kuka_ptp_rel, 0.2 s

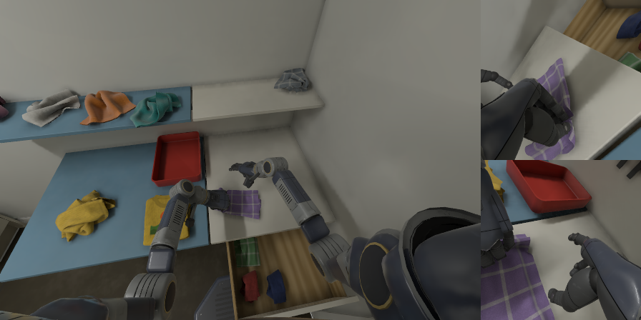R joints 27 20 -41 73 33 -56 -25, 530 -108 834, -5 9 -99, 85 53 0, 96, tips 14 21 124, 25 135 106, 4 142 112, -12 71 122, -28 105 102. L joints -16 18 7 59 41 -73 -105, 446 4 777, 16 -9 -98, 17 98 -6, 0, tips 13 -33 124, 17 -47 124, 4 -46 125, -12 -47 122, -27 -49 109. Torso joints 695. Base. Head -10 52. Camera 112 -19 1549, 60 -10 -79, -17 -98 0

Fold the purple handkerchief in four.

R: PTP_REL {A1 1.40, A2 -4.65, A3 1.00, A4 4.39, A5 -6.22, A6 0.76, A7 5.97}
R: GRIP(95.6)
